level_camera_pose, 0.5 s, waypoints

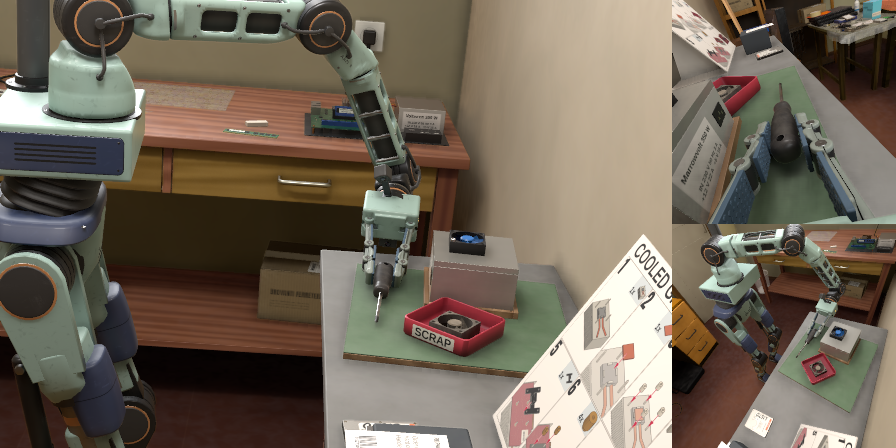R 134 673 1676, -9 31 -95, -100 0 9, 30. Base. Camera 708, 3 34 94, 100 -8 0
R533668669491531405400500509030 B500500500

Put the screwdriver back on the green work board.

R533669669492531405400500508048
